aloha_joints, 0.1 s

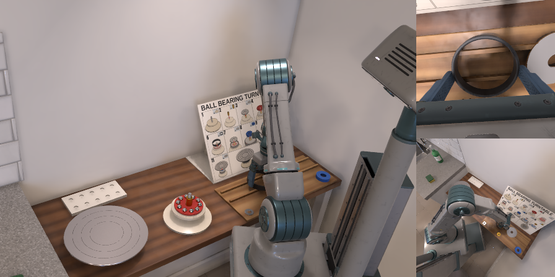R joints 77 42 -20 111 25 31 -61, 34 -477 42, -1 -1 -100, -80 -60 1, 110. Torso joints 536. Base. Camera 326 865 1060, -4 -84 -54, -99 -2 10
[1.350, 0.729, -0.344, 1.938, 0.437, 0.537, -1.059, 1.00, 0.536, 0.000, 0.000, 0.000]

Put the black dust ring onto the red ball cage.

[1.335, 0.738, -0.351, 1.916, 0.441, 0.551, -1.048, 1.00, 0.536, 0.000, 0.000, 0.000]
